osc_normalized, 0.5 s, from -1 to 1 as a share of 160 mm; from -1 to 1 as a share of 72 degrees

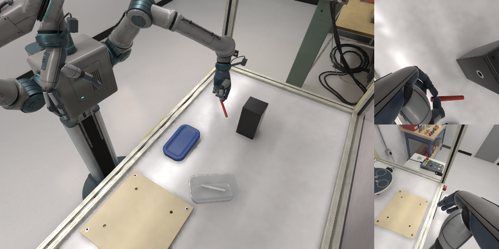R 437 -177 1307, 35 31 -88, 2 -94 -33, 93, tips 15 -10 122, 21 103 119, 4 105 123, -13 105 119, -28 101 98. L 580 314 1034, 30 -77 -56, 5 -58 82, 0, tips 17 -38 104, 19 -56 104, 7 -33 73, -8 -29 66, -17 -31 59. Camera 913 -362 1715, -40 53 -75, 78 62 2

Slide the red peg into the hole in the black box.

[0.000, 0.000, 0.000, 0.000, 0.000, 0.000, -1.00, 0.000, 0.000, 0.000, 0.000, 0.000, 0.000, 0.000, 0.000, 0.000, 0.000, 0.000, 0.000, 0.000, 0.000, 0.000, 0.004, 0.009, 0.011, 0.014, -0.098, 0.112, 1.00, 0.000, 0.000, 0.000, 0.000, 0.000, 0.000, 0.000, 0.000, 0.000, 0.000, 0.000, 0.000, 0.000, 0.000, 0.000]
